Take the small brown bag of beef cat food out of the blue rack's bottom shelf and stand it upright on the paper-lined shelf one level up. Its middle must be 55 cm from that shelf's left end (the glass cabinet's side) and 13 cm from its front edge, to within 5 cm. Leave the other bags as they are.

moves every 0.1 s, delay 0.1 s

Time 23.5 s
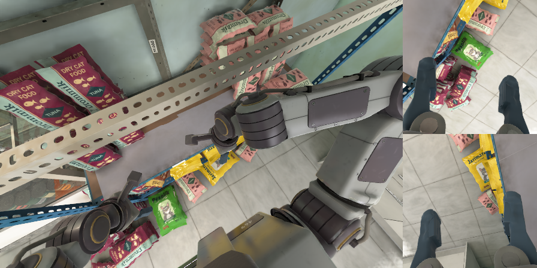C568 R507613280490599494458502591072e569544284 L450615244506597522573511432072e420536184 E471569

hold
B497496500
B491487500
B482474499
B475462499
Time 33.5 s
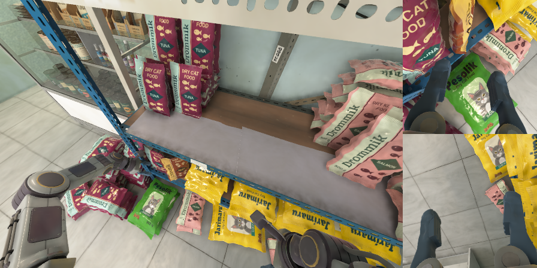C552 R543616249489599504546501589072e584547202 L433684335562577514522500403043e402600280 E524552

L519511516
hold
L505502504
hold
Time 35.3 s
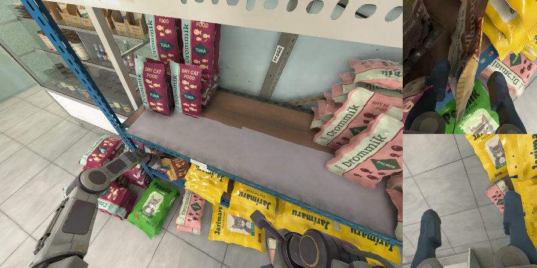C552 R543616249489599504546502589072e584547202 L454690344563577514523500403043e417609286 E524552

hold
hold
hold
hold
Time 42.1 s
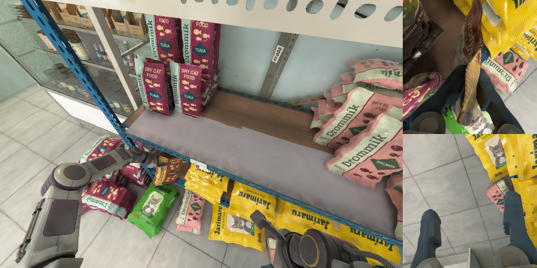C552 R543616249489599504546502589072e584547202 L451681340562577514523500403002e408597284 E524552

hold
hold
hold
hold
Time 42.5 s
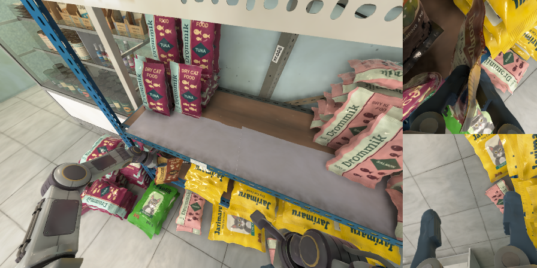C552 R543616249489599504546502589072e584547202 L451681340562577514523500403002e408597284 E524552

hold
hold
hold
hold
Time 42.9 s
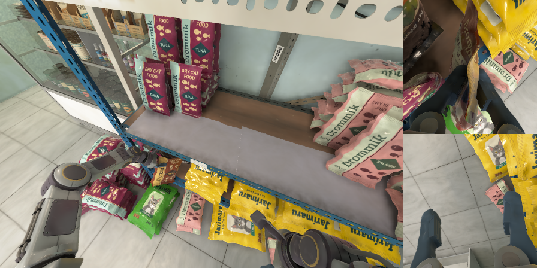C552 R543616249489599504546502589072e584547202 L451681340563577514523500403001e408598285 E524552

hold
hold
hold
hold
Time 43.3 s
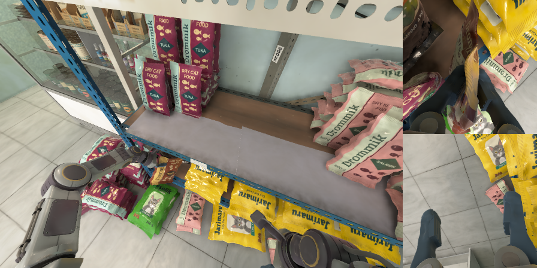C552 R543616249489599504546502589072e584547202 L451681340563577514523500403002e408598284 E524552

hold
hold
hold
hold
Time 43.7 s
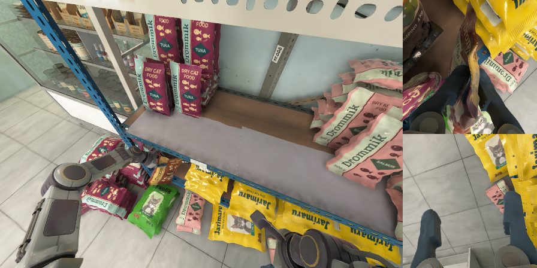C552 R543616249489599504546502589072e584547202 L451681340563577514523500403001e408598284 E524552

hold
L497498495
L494497488
L490496480
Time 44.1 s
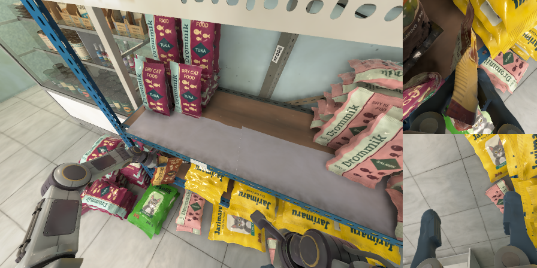C552 R543616249489599504546502589072e584547202 L451681339563577514523500403001e407597284 E524552

L486494472
L483493464
L480492456
L478488449
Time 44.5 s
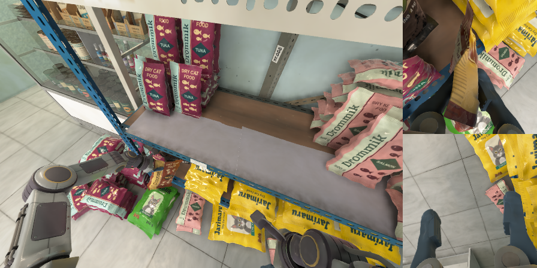C552 R543616249489599504546502589072e584547202 L447679331562577515523500403001e398592278 E524552

L478483443
L485471444499500499500
L497458448499499498500
L511446460499499498500e465529439
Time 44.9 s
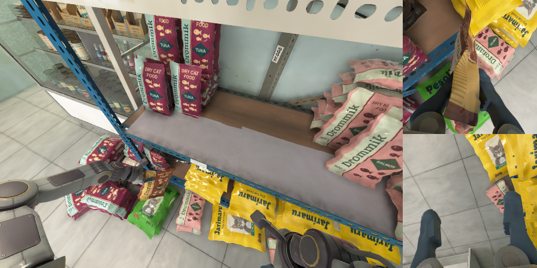C552 R543616249489599504546502589072e584547202 L439673314562577516525501403001e382592261 E524552

L521437472500499498500e481528458
L524432482500499499500e491513476
L524429489501498499500e497507491
L524429490500497499500e500498501
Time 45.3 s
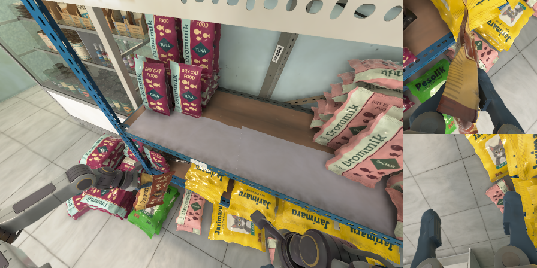C552 R544619249489599504547502588072e584549202 L447657306564575517525500403001e377601252 E524552

L524429490500497499500
L525430490500496499500
L526430491500496498500
L527430491500496498500
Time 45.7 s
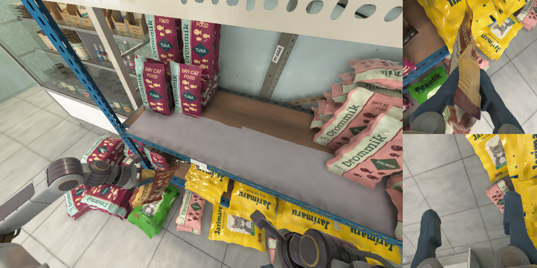C552 R543616249489599504546502589072e584547203 L454632302563575520530501405001e378596252 E524552

L527429491500496498500
L527429490
L527429490500497498500
L527429490500497498500
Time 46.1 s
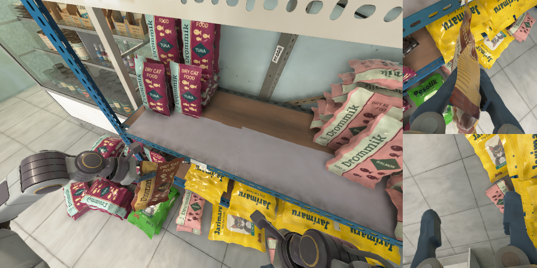C552 R543616249489599504546502589072e584547203 L462611299564573523534501406001e381584259 E524552

L528429490500496498500
L529430491500496498500
L531432493500496498500
L537437498500496498500
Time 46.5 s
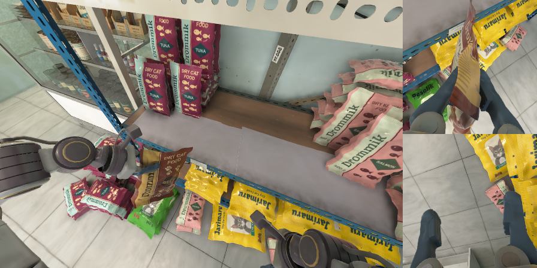C552 R543616249489599504546502589072e584547203 L471589296564572526538500408001e387568262 E524552

L544443504501497498500
L553456513
L560468521
L564483528
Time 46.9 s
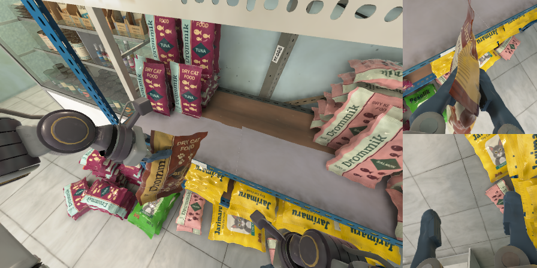C552 R543616249489599504546502589072e584547203 L485573298564572528541500409001e401552265 E524552

L565493533
L565500536
L564503537
L564504538
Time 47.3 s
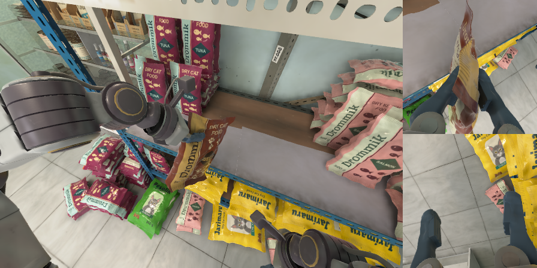C552 R543616249489599504546502589072e584547203 L505570308564572528541500409001e420545271 E524552

L564504538501499499500
L564504538
L564504538
L561504537
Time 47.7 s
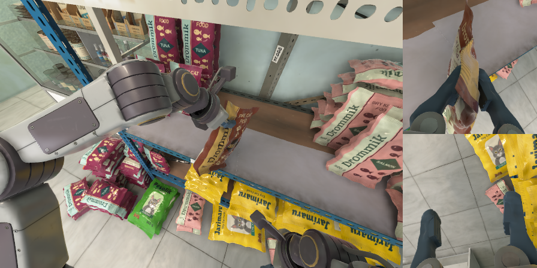C552 R543616249489599504546501589072e584547203 L525571319564572528541499409001e444545273 E524552

L556505535
L549505531501499499500
L542504526
L530507516502500500500e549540493
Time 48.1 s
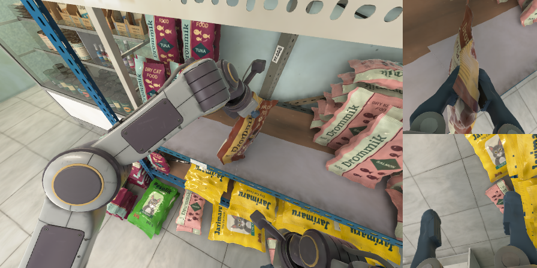C552 R543616249490599504546501589072e584547203 L543574330564572528542498409001e471555270 E524552

L518511508e520522500
L504515503502501500500e494499505
L494517500
L487516496
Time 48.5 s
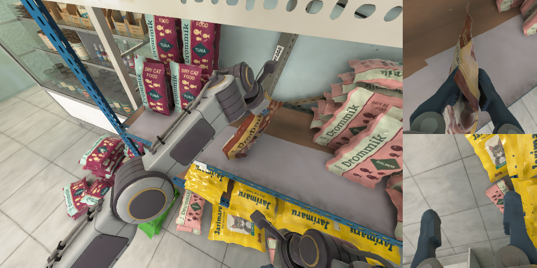C552 R543616249489599504546502589072e584547202 L548577333564571529542500409002e474559271 E524552

L484514492
L483513491
L485511491
L489509493
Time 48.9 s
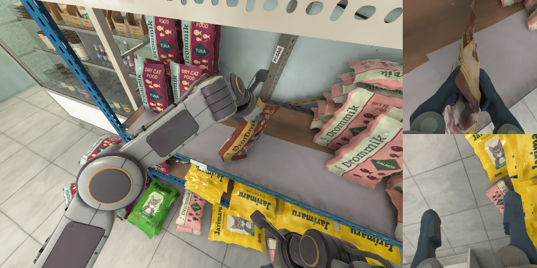C552 R543616249489599504546502589072e584547202 L544581331565570530542500409001e463554274 E524552

hold
hold
hold
hold
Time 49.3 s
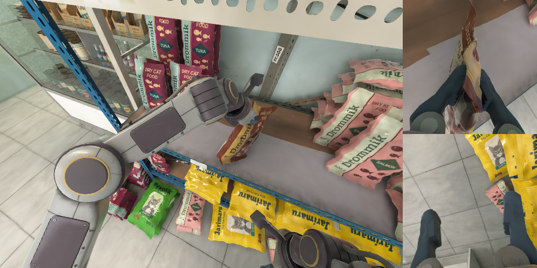C552 R543616249489599504546502589072e584547202 L542582330565570529541500409001e460553275 E524552

hold
hold
hold
hold
